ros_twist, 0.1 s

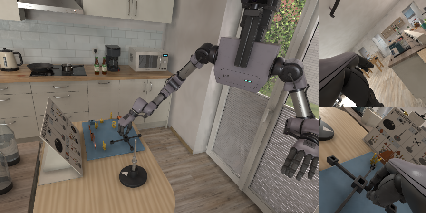R 395 -519 52, 8 -2 -100, 95 -29 8, 0, tips 15 39 123, 21 55 125, 5 53 125, -11 40 60, -27 38 55. L 499 313 332, 53 -9 -84, -82 16 -54, 96, tips 15 12 123, 26 -105 124, 5 -106 125, -16 -106 122, -40 -102 103. Base. Camera 1189 188 765, -78 -46 -42, -55 83 11

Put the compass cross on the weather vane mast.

right_twist: {linear: {x: 0.000, y: 0.000, z: 0.066}, angular: {x: 0.00, y: 0.00, z: 0.00}}
right_gripper: {position: 0.000}
right_thumb: {thumb_x: 0.000, thumb_y: 0.000, thumb_z: 0.000}
right_index: {index_x: 0.000, index_y: 0.000, index_z: 0.000}
right_middle: {middle_x: 0.000, middle_y: 0.000, middle_z: 0.000}
right_ring: {ring_x: 0.000, ring_y: 0.000, ring_z: 0.000}
right_little: {little_x: 0.000, little_y: 0.005, little_z: -0.010}
left_twist: {linear: {x: 0.000, y: 0.000, z: 0.000}, angular: {x: 0.00, y: 0.00, z: 0.00}}
left_gripper: {position: 0.096}
left_thumb: {thumb_x: 0.000, thumb_y: 0.000, thumb_z: 0.000}
left_index: {index_x: 0.000, index_y: 0.000, index_z: 0.000}
left_middle: {middle_x: 0.000, middle_y: 0.000, middle_z: 0.000}
left_ring: {ring_x: 0.000, ring_y: 0.000, ring_z: 0.000}
left_little: {little_x: 0.000, little_y: 0.000, little_z: 0.000}
cmd_vel: {linear: {x: 0.000, y: 0.000}, angular: {z: 0.00}}
